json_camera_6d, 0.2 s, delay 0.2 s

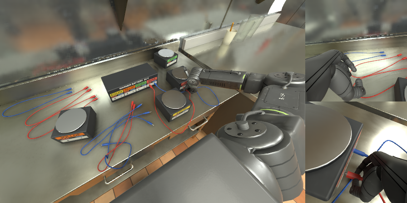R 221 -75 743, -43 40 81, 87 -7 50, 1, tips 12 29 89, 15 47 91, 5 38 53, -9 36 47, -19 35 43. L -569 74 383, 33 19 92, 77 51 -38, 10, tips 15 -24 90, 14 -55 92, 5 -36 62, -8 -34 55, -18 -33 50. Base. Head -30 51. Camera 553, 0 -63 -78
{"right": {"position": [0.221, -0.075, 0.743], "rotation": [-0.258, -0.913, 0.317, 0.866, -0.073, 0.495], "gripper": 0.001, "thumb": [0.012, 0.029, 0.089], "index": [0.015, 0.047, 0.091], "middle": [0.005, 0.038, 0.053], "ring": [-0.009, 0.036, 0.047], "little": [-0.019, 0.035, 0.043]}, "left": {"position": [-0.569, 0.074, 0.383], "rotation": [0.547, -0.836, -0.027, 0.767, 0.514, -0.383], "gripper": 0.010, "thumb": [0.015, -0.024, 0.090], "index": [0.014, -0.055, 0.092], "middle": [0.005, -0.036, 0.062], "ring": [-0.008, -0.034, 0.055], "little": [-0.018, -0.033, 0.050]}, "base": [0.000, 0.000, 0.000], "head": [-0.530, 0.894]}

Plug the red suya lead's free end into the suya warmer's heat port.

{"right": {"position": [0.216, -0.079, 0.746], "rotation": [-0.257, -0.913, 0.318, 0.866, -0.072, 0.495], "gripper": 0.000, "thumb": [0.017, 0.049, 0.077], "index": [0.020, 0.027, 0.076], "middle": [0.005, 0.038, 0.052], "ring": [-0.009, 0.035, 0.047], "little": [-0.018, 0.035, 0.043]}, "left": {"position": [-0.569, 0.074, 0.383], "rotation": [0.547, -0.837, -0.026, 0.767, 0.514, -0.384], "gripper": 0.010, "thumb": [0.015, -0.024, 0.090], "index": [0.014, -0.055, 0.091], "middle": [0.005, -0.036, 0.063], "ring": [-0.008, -0.034, 0.055], "little": [-0.018, -0.033, 0.050]}, "base": [0.000, 0.000, 0.000], "head": [-0.530, 0.894]}
